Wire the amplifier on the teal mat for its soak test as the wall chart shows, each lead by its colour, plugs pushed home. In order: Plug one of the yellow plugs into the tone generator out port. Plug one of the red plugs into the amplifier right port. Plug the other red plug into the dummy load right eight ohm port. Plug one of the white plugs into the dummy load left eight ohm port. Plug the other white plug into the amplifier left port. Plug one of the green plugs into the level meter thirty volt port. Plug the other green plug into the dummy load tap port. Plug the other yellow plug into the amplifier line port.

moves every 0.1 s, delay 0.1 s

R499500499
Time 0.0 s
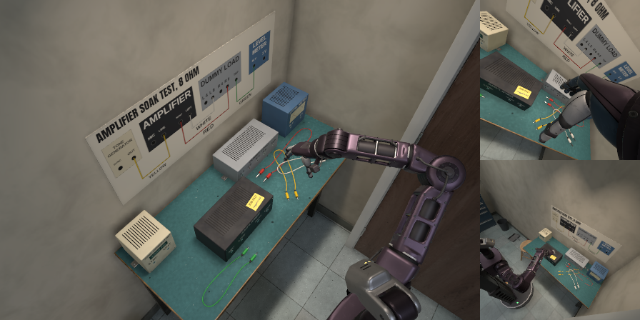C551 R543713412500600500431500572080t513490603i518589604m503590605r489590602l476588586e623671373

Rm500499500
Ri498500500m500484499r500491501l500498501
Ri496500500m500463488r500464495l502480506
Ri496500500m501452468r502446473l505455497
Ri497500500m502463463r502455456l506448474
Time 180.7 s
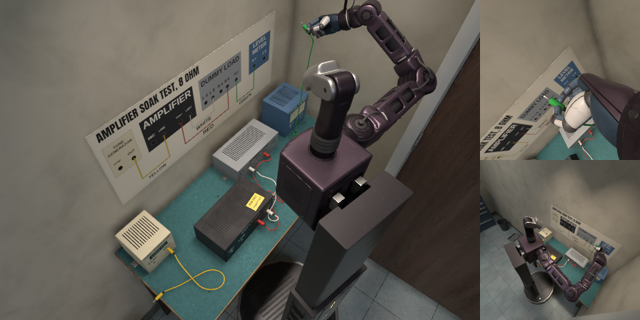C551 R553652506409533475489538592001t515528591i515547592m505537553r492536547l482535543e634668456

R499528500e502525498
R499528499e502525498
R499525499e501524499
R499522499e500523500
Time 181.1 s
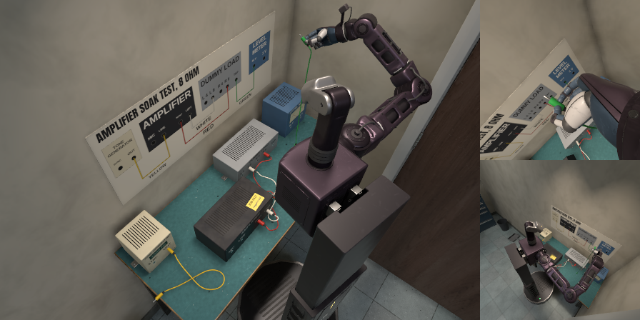C551 R553663506409533475489538592001t515528591i515547592m505537553r492536547l482535543e635678455

R498521499e500523500
R498520499e499523501
R499514499e498520502
hold
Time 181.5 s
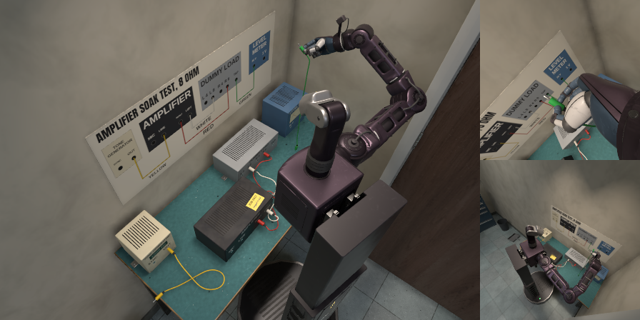C551 R553670506409533475489538592001t515528591i515547592m505537553r492536547l482535543e635685456

R499501499
hold
hold
hold
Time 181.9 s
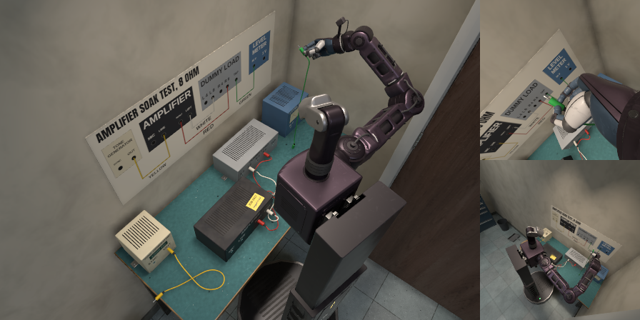C551 R553671506409533475489538592001t515528591i515547592m505537553r492536547l482535543e634688456

hold
hold
hold
hold
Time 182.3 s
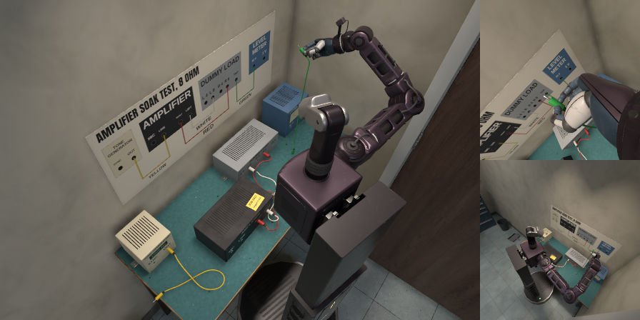C551 R553671506409533475489538592001t515528591i515547592m505537553r492536547l482535543e634688456

hold
hold
hold
hold
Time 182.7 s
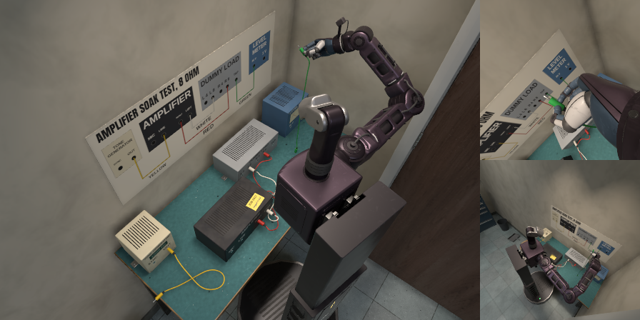C551 R553671506409533475489538592001t515528591i515547592m505537553r492536547l482535543e634688456

hold
R501507500
R505515502
R513526505
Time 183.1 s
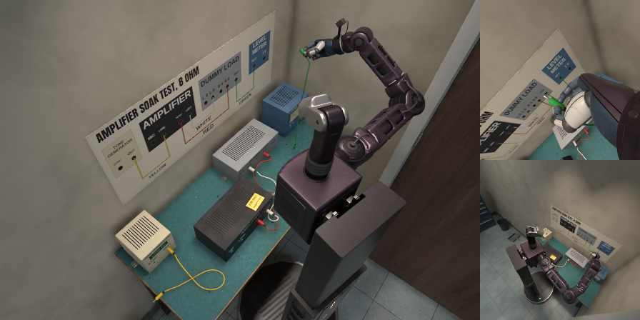C551 R554674507409533475489538592001t515528591i515547592m505537553r492536547l482535543e635688455

R521533509
R530540512500501498500
R536542515499502496500e513505482
R537544515498503492500e510506487
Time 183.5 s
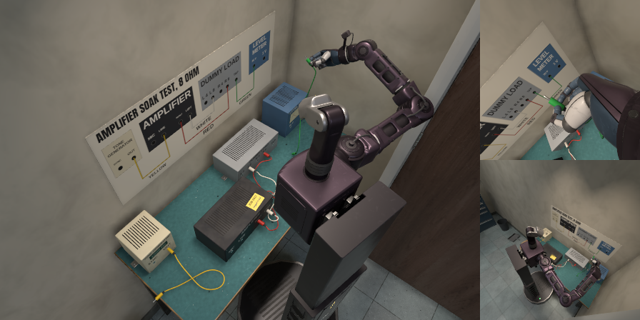C551 R563687511409535475490539592001t515528591i515547592m505537553r492536547l482535543e640690449

R536544515497505489500
R533544515496506487500t502516491
R532545515496507486500
R532545514496507485500
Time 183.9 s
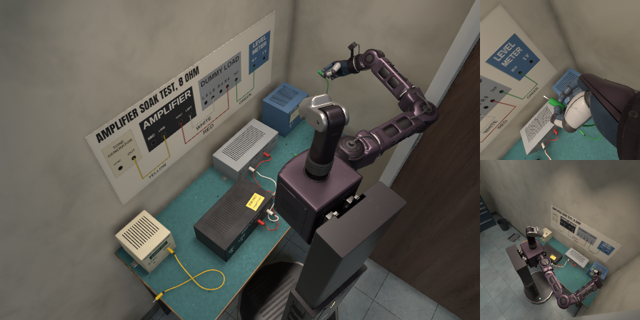C551 R580708518415548480504544590001t515528590i515547592m505537553r492536547l482535543e643691444

R532546514496507485500
R530546514496507485500
R525547513496507485500
R513549509496507486500
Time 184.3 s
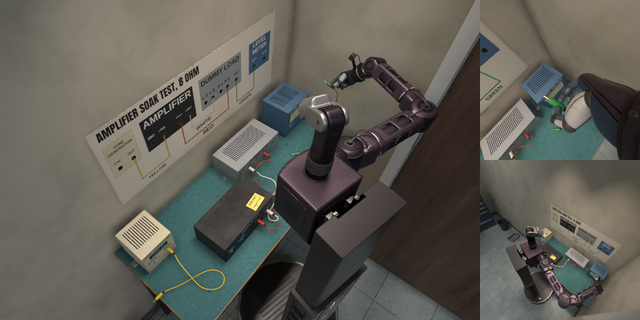C551 R592727524424563484521547586001t515528590i515547592m505537553r492536547l482535543e642690446

R500551505497507487500
R488552501497506487500
R480553499497506488500
R476554498497506488500
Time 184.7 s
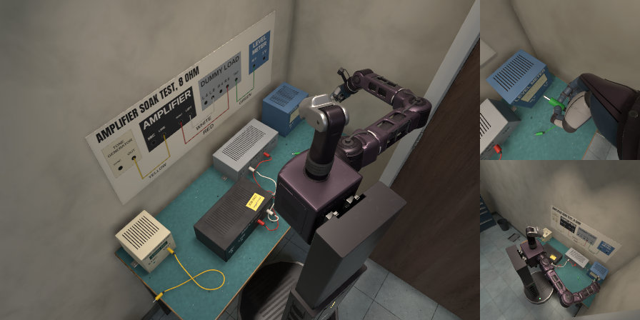C551 R591746526434574487535546582001t515528590i515547592m505537553r492536547l482535543e640691449

R475556498497506488500
R475555498497506488500
R475555498497506488500
R476555498497506488500e467519529
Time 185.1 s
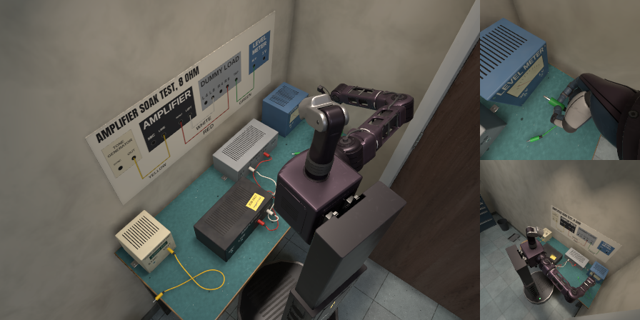C551 R582769525445583488548543576001t515528590i515547592m505537553r492536547l482535543e632695459

R477555498497505489500
R479551500498504491500
R482549501498504493500
R488537502499502495500
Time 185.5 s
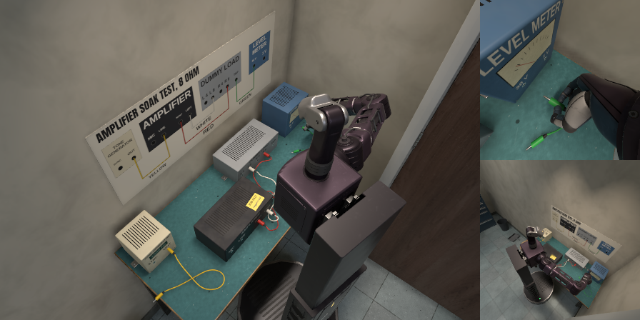C551 R573793525457590487559538571001t515528590i515547592m505537553r492536547l482535543e615706471

R492525502
R496511501
R499503499
hold
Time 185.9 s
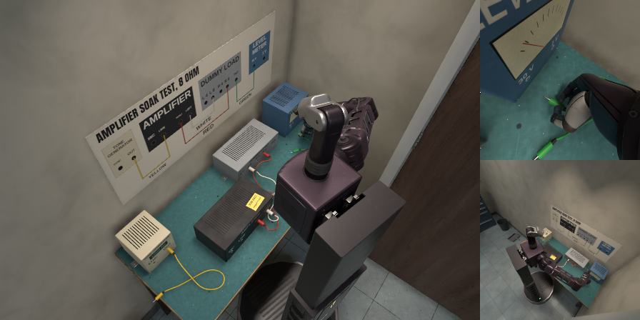C551 R571800526459590487561537570001t515528590i515547592m505537553r492536547l482535543e609711473

R500499499
hold
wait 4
R501498499
hold
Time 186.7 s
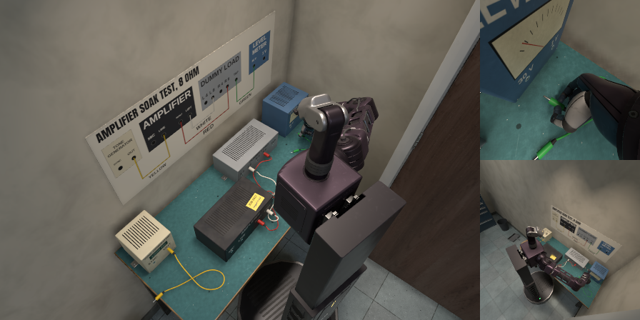C551 R571800526459590487561537570001t515528590i515547592m505537553r492536547l482535543e609711473

hold
R499499499
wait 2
R497499502500501501500
R494499506501501501500
R490498512501501501500
